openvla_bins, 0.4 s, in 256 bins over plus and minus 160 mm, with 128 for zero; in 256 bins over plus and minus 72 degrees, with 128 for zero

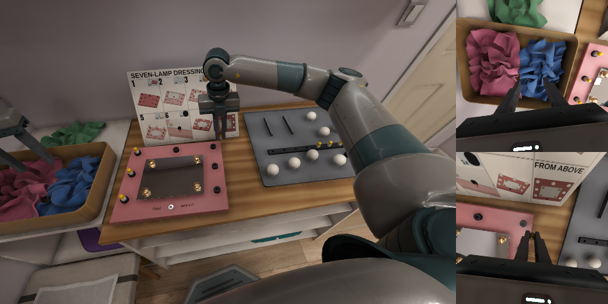R -29 -65 670, 0 66 75, 99 -10 8, 14. L -570 34 520, 0 65 76, 90 -33 29, 60. Base. Head -19 49. Camera 572, 0 -65 -76

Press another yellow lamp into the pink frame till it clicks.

51 133 127 128 128 128 1 127 128 128 128 128 128 119 128 128 128 128 128
